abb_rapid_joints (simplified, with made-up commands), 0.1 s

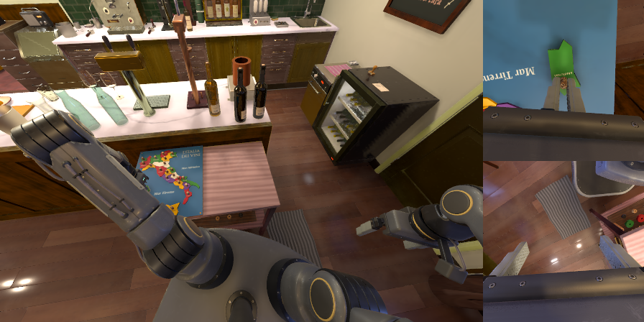R joints -5 -21 -16 126 -27 73 -2, 236 -329 287, 0 0 -100, 0 100 0, 110. L joints 58 33 -8 96 -9 33 -49, 251 588 40, 0 0 -100, -15 99 0, 10. Torso joints 494. Base. Camera 41 21 766, 57 16 -81, 28 -96 0
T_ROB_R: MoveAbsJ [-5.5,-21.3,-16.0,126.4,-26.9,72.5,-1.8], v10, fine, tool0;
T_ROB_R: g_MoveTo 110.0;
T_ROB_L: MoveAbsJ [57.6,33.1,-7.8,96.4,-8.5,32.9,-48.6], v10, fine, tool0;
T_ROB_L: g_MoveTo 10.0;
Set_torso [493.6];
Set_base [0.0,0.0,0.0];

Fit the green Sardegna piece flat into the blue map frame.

T_ROB_L: MoveAbsJ [57.6,33.6,-7.8,96.3,-8.5,32.6,-48.5], v30, fine, tool0;
T_ROB_L: g_MoveTo 6.3;
